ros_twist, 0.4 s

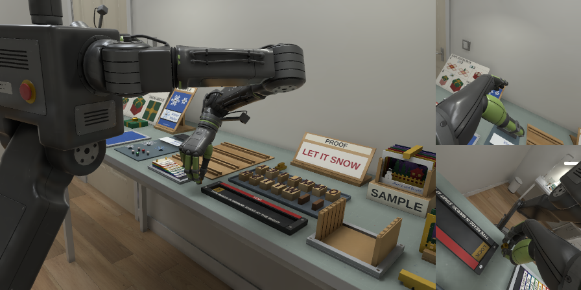R 277 -234 861, -1 0 -100, -100 7 0, 5, tips 15 37 124, 24 61 126, 6 54 124, -10 41 61, -21 40 54. L 495 150 1175, 51 -69 -51, -86 -43 -26, 96, tips 15 12 123, 21 -106 124, 4 -106 125, -13 -107 122, -28 -104 102. Base. Camera -461 -714 1229, 83 48 -30, 51 -86 4

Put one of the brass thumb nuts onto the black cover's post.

right_twist: {linear: {x: 0.043, y: 0.139, z: 0.058}, angular: {x: 0.01, y: 0.00, z: 1.30}}
right_gripper: {position: 0.000}
right_thumb: {thumb_x: -0.001, thumb_y: -0.002, thumb_z: 0.002}
right_index: {index_x: -0.002, index_y: -0.006, index_z: -0.002}
right_middle: {middle_x: 0.000, middle_y: 0.000, middle_z: 0.000}
right_ring: {ring_x: -0.001, ring_y: 0.003, ring_z: -0.006}
right_little: {little_x: -0.002, little_y: 0.000, little_z: -0.006}
left_twist: {linear: {x: 0.001, y: -0.001, z: 0.000}, angular: {x: 0.00, y: 0.00, z: 0.00}}
left_gripper: {position: 0.096}
left_thumb: {thumb_x: 0.000, thumb_y: 0.000, thumb_z: 0.000}
left_index: {index_x: 0.000, index_y: 0.000, index_z: 0.000}
left_middle: {middle_x: 0.000, middle_y: 0.000, middle_z: 0.000}
left_ring: {ring_x: 0.000, ring_y: 0.000, ring_z: 0.000}
left_little: {little_x: 0.000, little_y: 0.000, little_z: 0.000}
cmd_vel: {linear: {x: 0.000, y: 0.000}, angular: {z: 0.000}}
